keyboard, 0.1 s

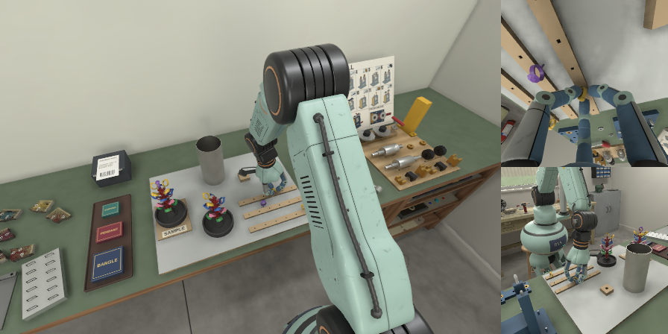R 85 695 543, 22 98 4, 47 -14 87, 14, tips 0 -14 147, 13 7 147, -13 8 147. Base. Camera 736, 0 73 68, 100 0 0

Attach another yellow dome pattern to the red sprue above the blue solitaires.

> x9 thumb 0 4 0 index -2 -1 0 middle 3 -2 0
